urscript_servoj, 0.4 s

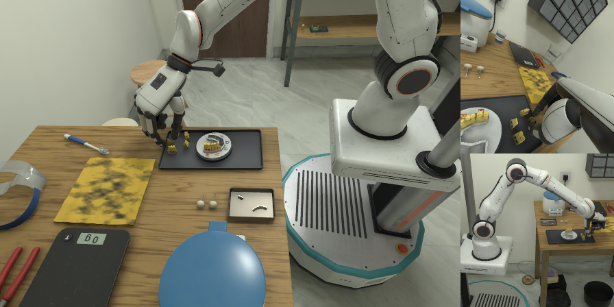R joints -9 23 101 45 42 -99, 665 223 39, 6 8 -99, 57 82 10, 7, tips 21 46 176, 22 87 178, 9 62 105, -14 57 94, -30 56 85. Torso joints 349. Base. Camera 355 658 528, 18 -63 -76, -97 -22 -5
servoj([-0.1502, 0.4092, 1.7690, 0.7874, 0.7407, -1.7268])
rq_move(242)
set_thumb([0.021, 0.046, 0.176])
set_index([0.022, 0.087, 0.178])
set_middle([0.009, 0.062, 0.105])
set_ring([-0.014, 0.057, 0.094])
set_little([-0.030, 0.056, 0.085])
set_torso([0.349])
set_base([0.000, 0.000, 0.0000])

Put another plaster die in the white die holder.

servoj([-0.1507, 0.4169, 1.7779, 0.8119, 0.7282, -1.7489])
rq_move(241)
